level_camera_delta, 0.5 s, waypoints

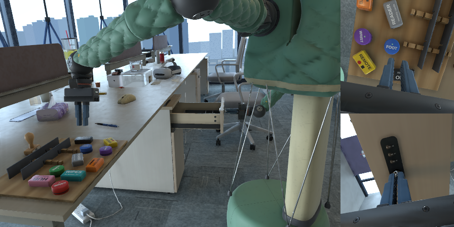R 369 535 1730, -98 0 21, 0 100 0, 4. L -327 283 870, -5 97 -24, -98 0 20, 14. Base. Camera 1140, -2 29 96, 100 5 0

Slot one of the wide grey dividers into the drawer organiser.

R501500500500500500496 L393504357495500501500 B500500500
